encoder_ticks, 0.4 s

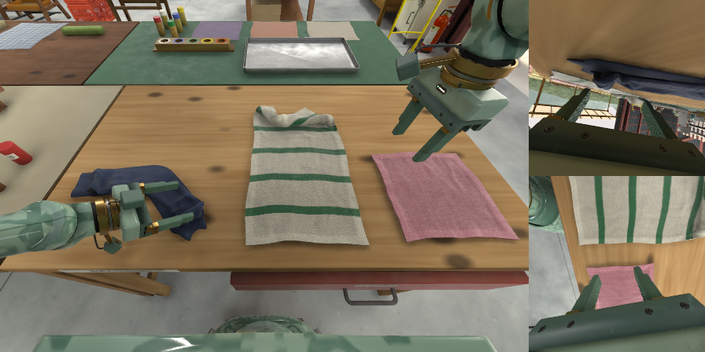R joints 120 60 -95 117 141 -115 -5, 448 -268 1001, 1 2 -100, 99 17 1, 58. L joints 81 83 -110 131 125 0 114, 409 198 846, 48 -74 -46, 84 55 -1, 90. Torso joints 247. Base. Head 0 54. Camera 178 0 1270, 58 0 -81, 0 -100 0
3409,2730,963,3377,3653,740,1995,58,2966,2987,794,3539,3471,2050,3340,90,247,0,0,2048,2049,2668

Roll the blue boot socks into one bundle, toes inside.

3410,2730,963,3376,3654,740,1995,58,2967,2942,770,3489,3410,2033,3394,90,246,0,0,2048,2050,2668
